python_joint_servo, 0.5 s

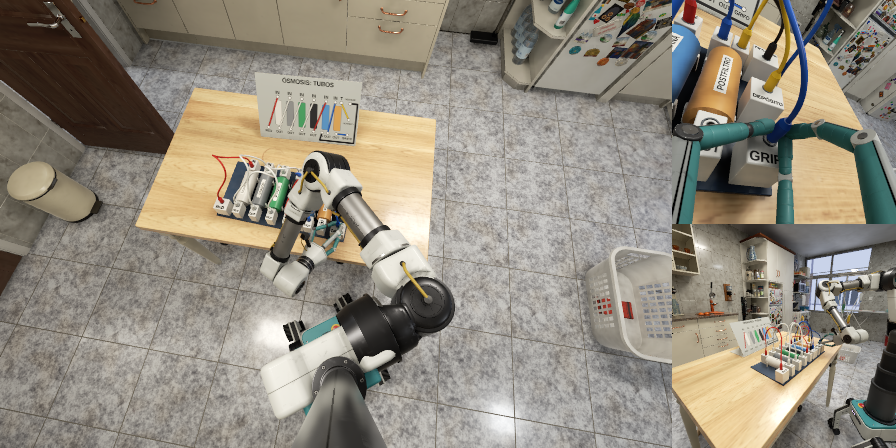R joints 87 -1 -138 107 -115 113 85, 393 -210 85, 46 -79 -39, -85 -53 6, 6, tips 0 -17 198, 5 5 197, -4 4 197. Torso joints 382. Base. Camera 47 -29 1121, 32 -16 -93, -44 -90 0
arm.servo_j([1.513, -0.009, -2.415, 1.865, -2.009, 1.980, 1.490])
arm.gripper.move(0.006)
arm.move_thumb(0.000, -0.017, 0.198)
arm.move_index(0.005, 0.005, 0.197)
arm.move_middle(-0.004, 0.004, 0.197)
torso.move(0.382)
base.move(0.000, 0.000, 0.000)

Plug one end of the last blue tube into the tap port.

arm.servo_j([1.515, -0.007, -2.409, 1.873, -2.003, 1.978, 1.486])
arm.gripper.move(0.015)
arm.move_thumb(0.000, -0.022, 0.199)
arm.move_index(0.009, 0.006, 0.197)
arm.move_middle(-0.007, 0.005, 0.197)
